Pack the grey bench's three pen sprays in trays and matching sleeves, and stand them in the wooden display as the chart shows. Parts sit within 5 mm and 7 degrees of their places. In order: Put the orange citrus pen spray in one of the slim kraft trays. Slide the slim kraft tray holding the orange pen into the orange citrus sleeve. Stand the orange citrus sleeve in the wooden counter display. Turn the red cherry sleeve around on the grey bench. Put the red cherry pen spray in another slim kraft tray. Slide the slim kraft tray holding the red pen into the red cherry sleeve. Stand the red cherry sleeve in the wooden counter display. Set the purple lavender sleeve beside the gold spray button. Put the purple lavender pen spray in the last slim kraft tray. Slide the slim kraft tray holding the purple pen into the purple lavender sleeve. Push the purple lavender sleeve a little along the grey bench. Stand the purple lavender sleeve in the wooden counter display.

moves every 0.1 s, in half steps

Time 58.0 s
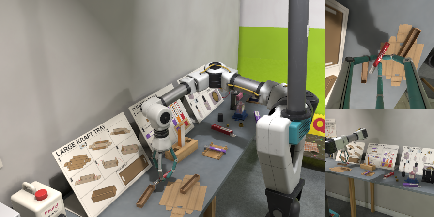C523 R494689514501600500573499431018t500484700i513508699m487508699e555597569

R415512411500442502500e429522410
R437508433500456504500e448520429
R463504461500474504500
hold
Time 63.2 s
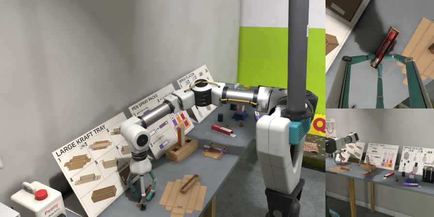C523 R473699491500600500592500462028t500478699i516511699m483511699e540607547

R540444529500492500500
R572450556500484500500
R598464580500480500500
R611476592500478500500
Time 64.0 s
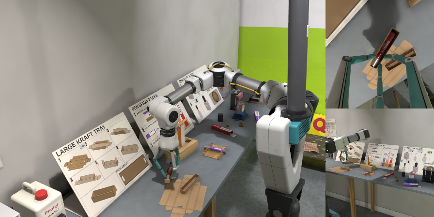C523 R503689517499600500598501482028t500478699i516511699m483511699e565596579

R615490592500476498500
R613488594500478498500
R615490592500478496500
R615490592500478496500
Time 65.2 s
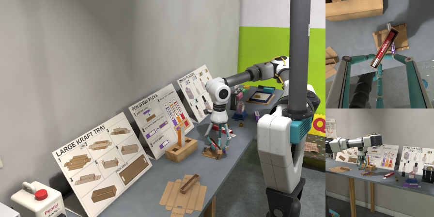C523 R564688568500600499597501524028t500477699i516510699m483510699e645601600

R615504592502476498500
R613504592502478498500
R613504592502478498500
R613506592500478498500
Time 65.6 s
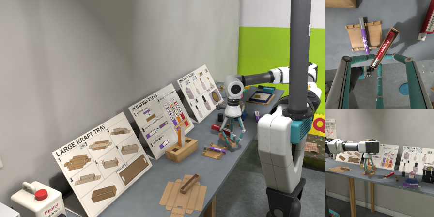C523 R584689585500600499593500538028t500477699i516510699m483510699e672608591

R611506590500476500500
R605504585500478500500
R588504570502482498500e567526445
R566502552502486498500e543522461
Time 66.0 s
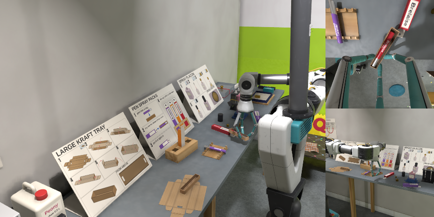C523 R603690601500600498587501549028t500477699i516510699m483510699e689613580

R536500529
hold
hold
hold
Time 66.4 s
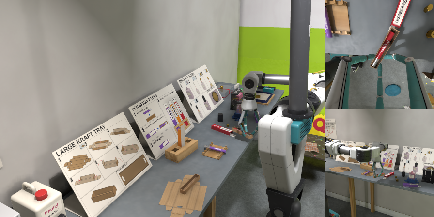C523 R607691605501600499585500553028t500477699i516510699m483510699e691615578

R500496496
R500500498
R500516502498502500500
R499532508496504498500
R497542508496504498500
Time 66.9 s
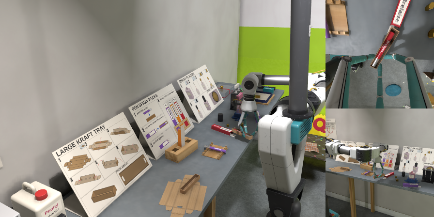C523 R607692605501600498585500552028t500477699i516510699m483510699e690614579

R495542508
R491528507
R489512509
R487502507500500502500
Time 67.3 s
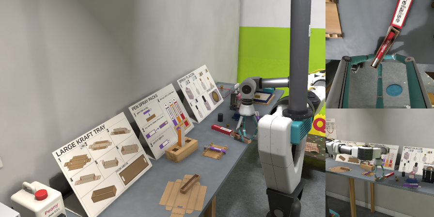C523 R606699607502600497586500551028t500477699i516510699m483510699e688614581

R488498501500498502500
R494496505500490500500
R497496518500480500500
R495496536502474500500
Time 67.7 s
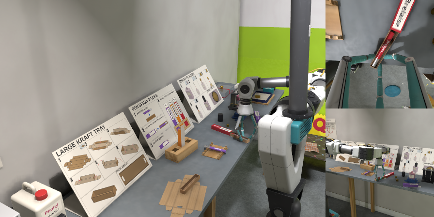C523 R604699609502600496583501555028t500477699i516510699m483510699e686613582

R490498545502470502500
R478498550504478502500
R468500551504486502500i499497500m500496500
R460500551
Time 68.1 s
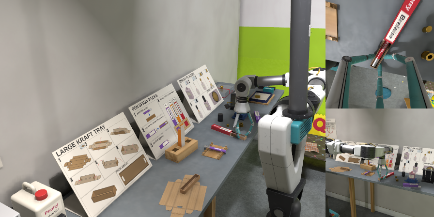C523 R601700618501600498575501567028t500477699i516510699m483510699e681612586

R458498545
R469496530e468486521
R485496513502500502500
hold
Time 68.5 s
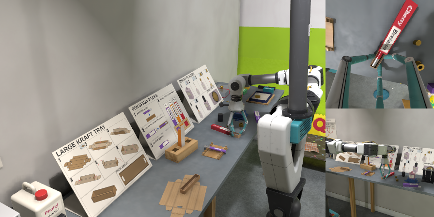C523 R595700625501600498574501567028t500477699i516510699m483510699e675610590

hold
hold
hold
hold
R500496496
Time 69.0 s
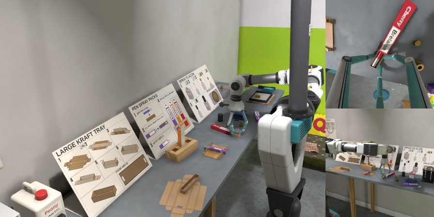C523 R595700625500600499574501567028t500477699i516510699m483510699e675610590

hold
R500496496
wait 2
R500496496t500503500i499498500m500498500
R502496496t500499500i500500501m500500501
R504498494502496500500i501500500m499501500
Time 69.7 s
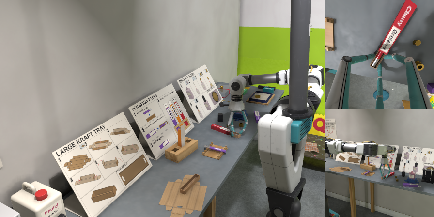C523 R596700625500600499574501567030t500476700i516511700m482511700e676610589

R509500493t500499500i502501500m498501500
R513500485502498500500t500498499i503501499m497501499
R518498479502508502500t500497500i503502500m497501500
R516496477503532506500t500493500i508504500m493504500
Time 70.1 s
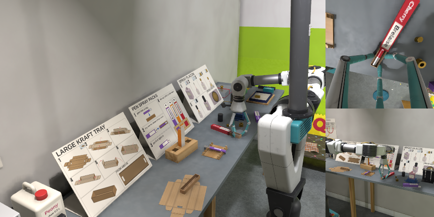C523 R598700623499600500575500566036t500473699i519512699m480512699e678611588

R510496479505558510500t500496500
R501498484507572513500
R493498489509574513500
R486498501507552509500i501500500
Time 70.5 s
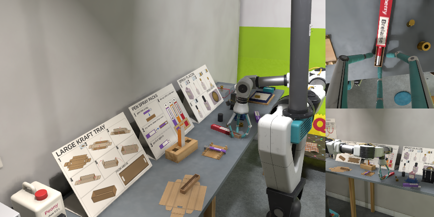C523 R598700621493600506595505531047t500470699i526515700m474515700e684612584

R481496510
R478496518
R478496520
R478496520
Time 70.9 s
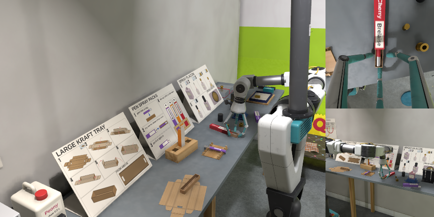C523 R594700624493599507597505524048t500470699i526515700m474516700e681611586

R478496520
R478496520
R478496520
R478494520
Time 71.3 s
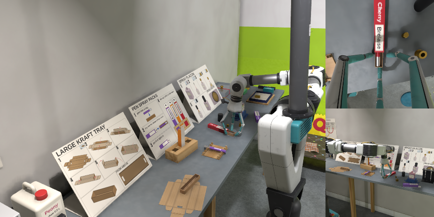C523 R590700628493599507597505524048t500470699i526515700m474516700e677611589

R478496520
R478496520
R478496518e477492514
R478494518e475488514
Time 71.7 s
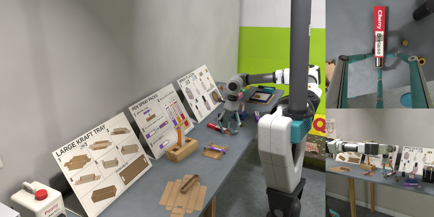C523 R586700632493599507597505525048t500470699i526515700m474516700e672610591

R478494520
R478496520
R478496520
R478496518
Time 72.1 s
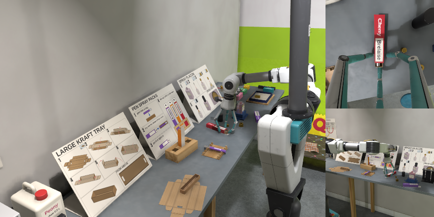C523 R582699636493599507597505524048t500470699i526515700m474516700e667608594

R480496518
R487496511
hold
hold
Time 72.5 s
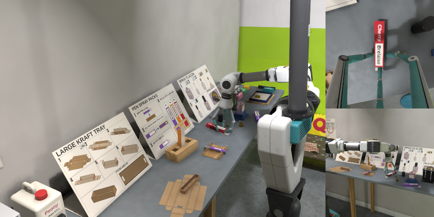C523 R580699639493599507597505524048t500470699i526515700m474516700e664607595

R500496498
hold
R502496496502502502500t500502501i499499500m502499500
R509490487503512514500t500503500i495497499m505497499
R520484478506524529500t500501500i499499500m501499500
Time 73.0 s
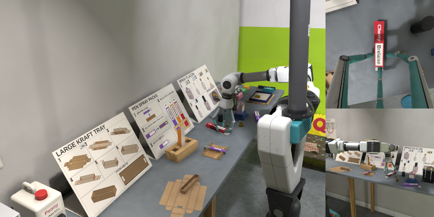C523 R580699638491599508597507522044t500472700i525514700m476515699e666608594

R526480472510538547500
R528484472513550561500
R522490476514556569500
R516496481516558572500
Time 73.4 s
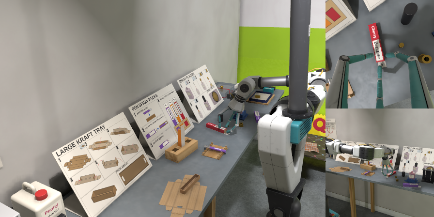C523 R583696635463590522592538497044t500471699i525514700m475514699e688614581

R511500485516558572500e595542400
R507504487516558572500e578546408
R505504486516554570500e559560417
R501504484515548565500
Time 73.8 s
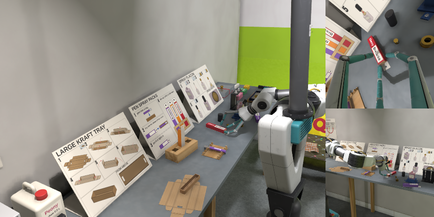C523 R584695636442566548563574475044t500471699i525514700m475514699e703622564

R499502486511540555500
R497502488510534547500e515630413
R495500492505524531500e502606434
R494500496503514516500e497562464
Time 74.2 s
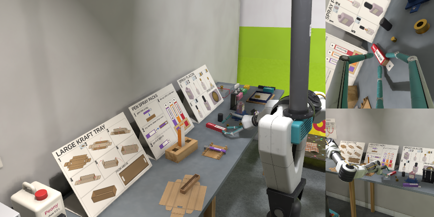C523 R583695635437544564532590469044t500471699i525514700m475514699e707643549

hold
hold
hold
R498506502
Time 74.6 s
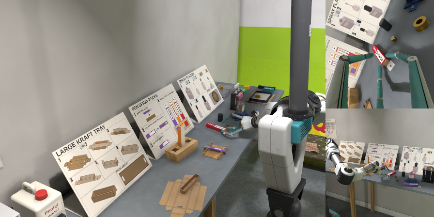C523 R583695635438543566529590469044t500471699i525514700m475514699e707646548

R496514504
R494518505
R494516503
R494508501
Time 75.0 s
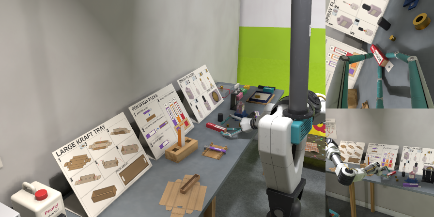C523 R582698636438543566529591469044t500471699i525514700m475514699e705648549

hold
hold
R500498498
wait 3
Rt500504500i495498500m504497500
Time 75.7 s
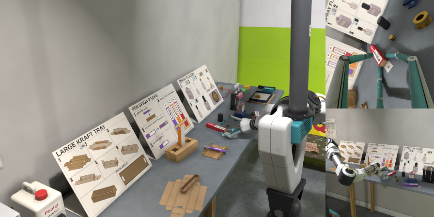C523 R581699637438543566529590469044t500471699i525514700m475514699e705648549

hold
Rt500504500i495497500m504497500
Rt500504500i496497500m504498500
Rt500504500i496497500m504498500
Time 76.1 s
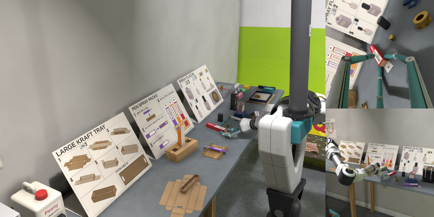C523 R581699637438543566529590469032t500477699i519511700m480511700e705648549

Rt500504500i495497500m505498500
Rt500504501i499500500m500501500
Rt500504500
Rt500505500i500501499m500501499
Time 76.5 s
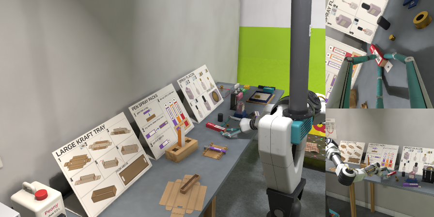C523 R581699637438543566529590469029t500482700i519510700m480511700e705648549

Rt500506499
Rt500505500
Rt500505500
Rt500504500
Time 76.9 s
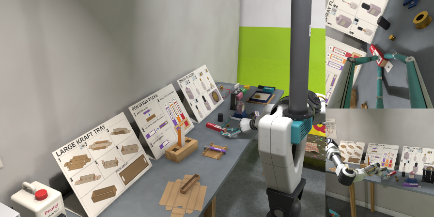C523 R581699637438543566529590469025t500489699i519511700m480511699e705648549

Rt500505500
Rt500504500
Rt500504500
Rt500502499i496498499m504498499
Rt500505497i490494497m509495497
R500486496t500505497
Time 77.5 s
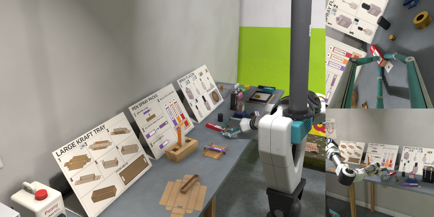C523 R581699637438543566529590469022t500493699i519511700m480511699e705648549

R500464496t500506498m509495498
R497430492497498494500
R488400481486498481500i491496498
R471386457478498470500
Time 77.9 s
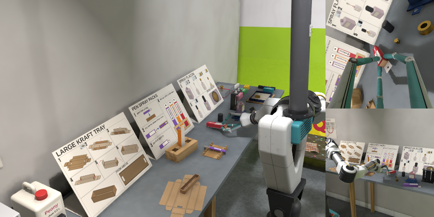C523 R582691636439545565531589468019t500494699i518509699m481510699e706640553

R458388426475498464500
R450404399475498464500
R445418385475498466500
R442430381477498468500
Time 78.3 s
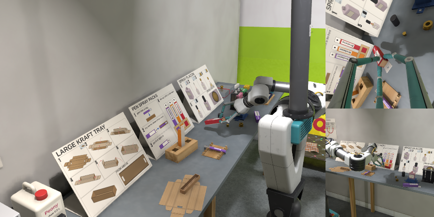C523 R575675623449565556548576456019t500494699i518510700m481510699e698624570

R440438381478500470500
R438446378480500470500i490497497m509496497
R434452376480502470500e352362592
R428458378480502470500e333358576
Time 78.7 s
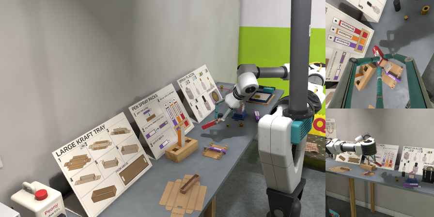C523 R564665599464581545562557447019t500494699i517510700m481510699e675603589

R423462383480502470500e321364553
R417468385480502470500e314386535
R411472386480502472500e312402512
R405476394478502470500e314422496
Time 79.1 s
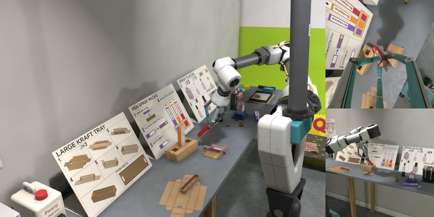C523 R553660581478590537569541441019t500494699i517510699m481510699e641580596

R396478399478502470500t500504499i491495497m510497498e321442485
R387482414477502468500e320466473
R373486433477502466500
R364490465477504466500
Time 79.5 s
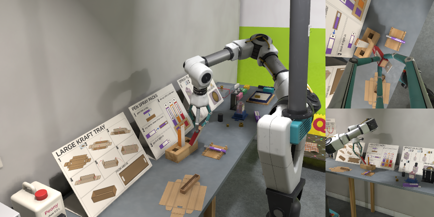C523 R533657562500597523574516435019t500494699i518509699m481511699e607571592

R364494499477504468500
R382498520480504472500i490497497m509496497
R407500526486504481500
R440500521491502489500
